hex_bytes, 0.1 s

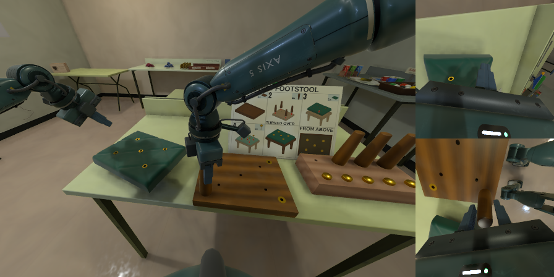R -6 289 255, 0 100 0, 25 0 -97, 40. L -378 248 461, 25 84 48, 38 -54 75, 0. Base. Camera 1203, 0 57 82, 100 0 0

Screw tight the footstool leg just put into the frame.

8007FF80C7E77F7589A27800800800800800800FFF800800800
